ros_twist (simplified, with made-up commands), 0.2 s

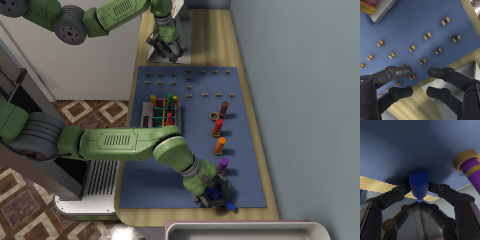R 610 -294 921, 58 -27 -77, 63 75 21, 24, tips 18 -21 146, 18 20 146, -18 5 146, -18 -6 145. L 463 215 999, 14 0 -99, -76 64 -11, 21, tips 18 18 130, 18 -19 131, -18 -19 131, -18 19 131. Base. Camera 480 -461 1570, 2 55 -83, 100 -1 2

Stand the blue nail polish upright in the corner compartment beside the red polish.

right_twist: {linear: {x: 0.000, y: 0.000, z: 0.018}, angular: {x: 0.00, y: 0.00, z: 0.00}}
right_gripper: {position: 0.009}
right_thumb: {thumb_x: 0.000, thumb_y: 0.000, thumb_z: 0.000}
right_index: {index_x: 0.000, index_y: 0.000, index_z: 0.000}
right_middle: {middle_x: 0.000, middle_y: 0.000, middle_z: 0.000}
right_ring: {ring_x: 0.000, ring_y: 0.000, ring_z: 0.000}
left_twist: {linear: {x: 0.000, y: 0.000, z: 0.000}, angular: {x: 0.00, y: 0.00, z: 0.00}}
left_gripper: {position: 0.021}
left_thumb: {thumb_x: 0.000, thumb_y: 0.000, thumb_z: 0.000}
left_index: {index_x: 0.000, index_y: 0.000, index_z: 0.000}
left_middle: {middle_x: 0.000, middle_y: 0.000, middle_z: 0.000}
left_ring: {ring_x: 0.000, ring_y: 0.000, ring_z: 0.000}
cmd_vel: {linear: {x: 0.000, y: 0.000}, angular: {z: 0.00}}
